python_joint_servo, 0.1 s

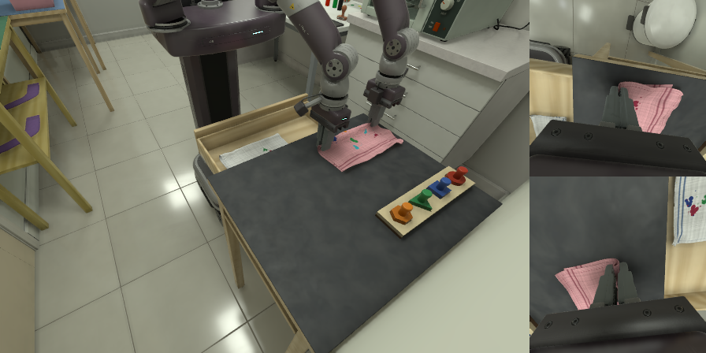R joints -25 67 12 51 -2 47 -63, 563 43 804, 6 0 -100, -100 0 -6, 9. L joints 7 51 29 59 1 38 -98, 560 251 805, 5 0 -100, 100 0 5, 3. Torso joints 695. Base. Camera 922 -390 1256, -56 37 -74, 53 85 2
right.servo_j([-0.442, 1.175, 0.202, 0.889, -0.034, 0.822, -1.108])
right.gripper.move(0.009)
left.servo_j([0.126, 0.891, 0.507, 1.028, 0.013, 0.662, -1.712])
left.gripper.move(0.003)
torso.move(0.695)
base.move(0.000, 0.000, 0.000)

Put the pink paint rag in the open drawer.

right.servo_j([-0.438, 1.065, 0.243, 0.989, -0.024, 0.796, -1.117])
right.gripper.move(0.000)
left.servo_j([0.117, 0.802, 0.527, 1.098, 0.014, 0.673, -1.703])
left.gripper.move(0.000)
